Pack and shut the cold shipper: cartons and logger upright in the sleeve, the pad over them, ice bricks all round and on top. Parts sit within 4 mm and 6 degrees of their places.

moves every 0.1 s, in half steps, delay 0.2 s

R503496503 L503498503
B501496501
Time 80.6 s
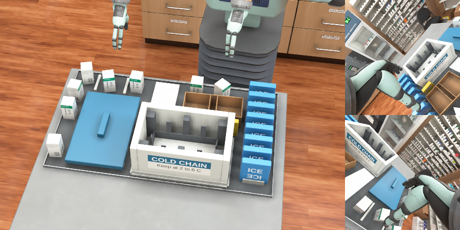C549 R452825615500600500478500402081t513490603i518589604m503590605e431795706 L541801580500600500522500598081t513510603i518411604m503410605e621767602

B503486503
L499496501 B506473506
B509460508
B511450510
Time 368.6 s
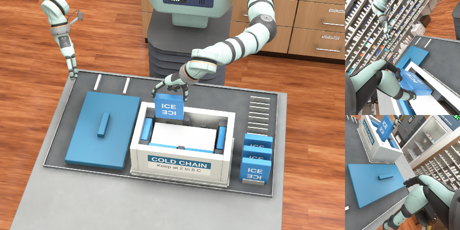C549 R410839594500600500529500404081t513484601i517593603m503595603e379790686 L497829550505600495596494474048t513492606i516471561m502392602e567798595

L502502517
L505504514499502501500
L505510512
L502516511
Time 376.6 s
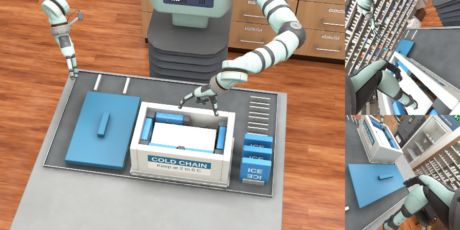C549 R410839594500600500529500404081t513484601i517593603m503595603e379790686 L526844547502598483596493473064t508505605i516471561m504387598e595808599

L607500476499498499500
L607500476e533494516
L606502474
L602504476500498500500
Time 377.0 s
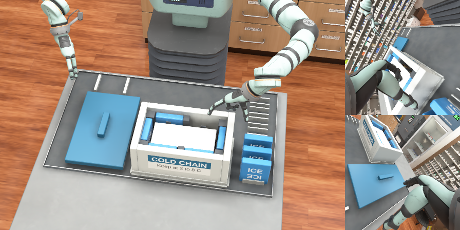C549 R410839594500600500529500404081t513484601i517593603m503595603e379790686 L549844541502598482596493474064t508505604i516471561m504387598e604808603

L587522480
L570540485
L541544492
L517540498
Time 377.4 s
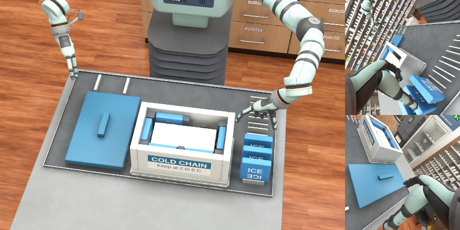C549 R410839594500600500529500404081t513484601i517593603m503595603e379790686 L568850536502598483596494474064t508505604i516471561m504387598e608810605

L504522502
L500504503
hold
hold
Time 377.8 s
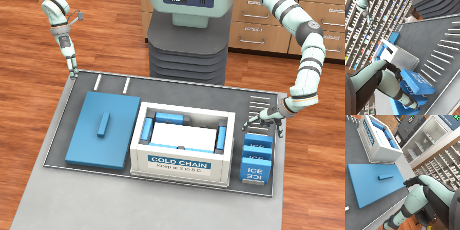C549 R410839594500600500529500404081t513484601i517593603m503595603e379790686 L571855536502598482596493474064t508505604i516471561m504387598e608813605

hold
hold
L499498501
hold
L499496501
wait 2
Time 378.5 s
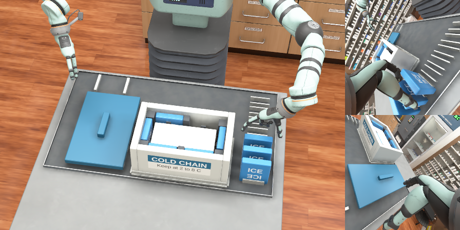C549 R410839594500600500529500404081t513484601i517593603m503595603e379790686 L570855536503598482596493474064t508505604i516471561m504387598e607813605

hold
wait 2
L501514504499498499500
L504530504
L504534504
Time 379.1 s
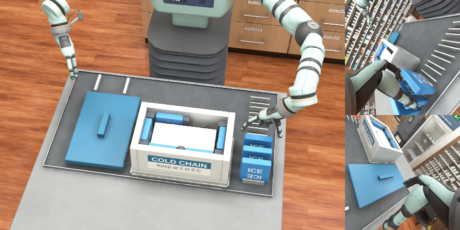C549 R410839594500600500529500404081t513484601i517593603m503595603e379790686 L570857536503598482597492475064t508505604i516471561m504387598e608814605

L503528503
L501516501
L500504503
hold
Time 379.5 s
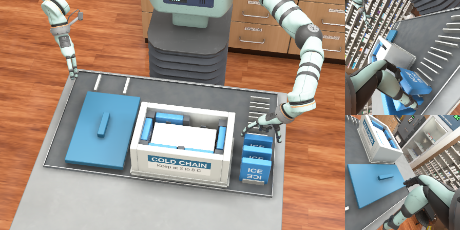C549 R410839594500600500529500404081t513484601i517593603m503595603e379790686 L571863536503598482597492475064t508505604i516471561m504386598e608817606

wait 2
Lt501497500m500510505
Lt502487502
Lt503484502m499511506
Lt503484501m499511505
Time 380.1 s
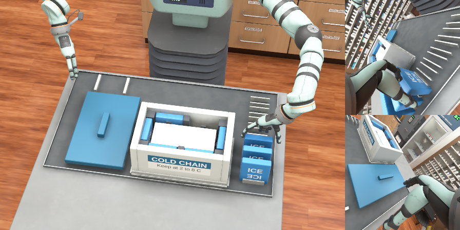C549 R410839594500600500529500404081t513484601i517593603m503595603e379790686 L570863536503598482597492475057t509501605i516471561m503391600e608817606

Lt502488500m499511505
Lt502485499
Lt502482499
Lt503479498
Lt503479498
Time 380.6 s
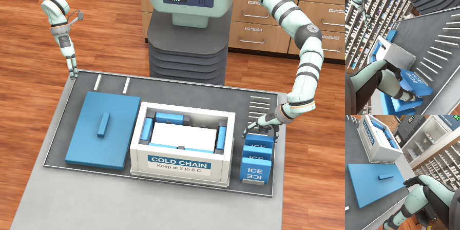C549 R410839594500600500529500404081t513484601i517593603m503595603e379790686 L570863536503598482597492475047t512491606i516471561m502392601e608817606

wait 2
L500488503
L500472503
L500446503
L501424504e499460496
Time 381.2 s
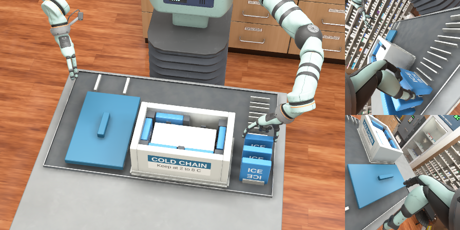C549 R410839594500600500529500404081t513484601i517593603m503595603e379790686 L570861536504598482596492475047t513490606i516471561m503391601e608816606

L501404504e495450494
L498396504e488450492
L494398503500500500500e481452490
L486402505
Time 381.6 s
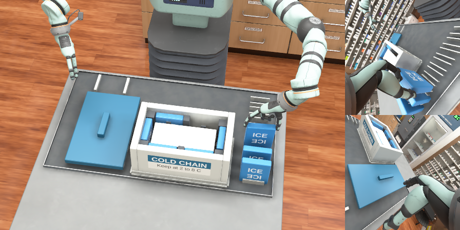C549 R410839594500600500529500404081t513484601i517593603m503595603e379790686 L570842536504598482597492475046t515489606i516471561m501391600e608806605

L467412508503500500500
L448428514506500500500e463474482
L427450520507500499500
L411474521507500499500
